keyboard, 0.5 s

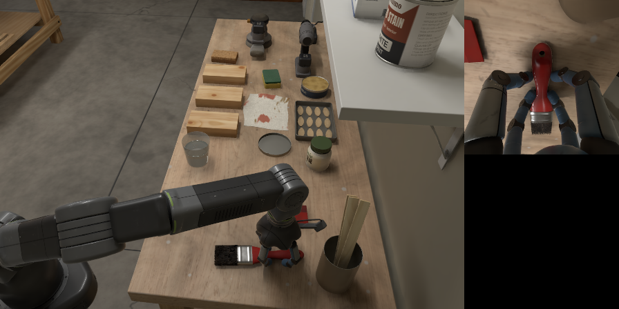R 100 805 470, 0 100 -1, -70 -1 -71, 39, tips 0 -30 146, 31 0 146, 1 25 148, -23 -2 148. Camera 821, -1 70 71, 100 1 0

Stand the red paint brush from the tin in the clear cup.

> x18 middle 0 -8 0 ring 9 0 0
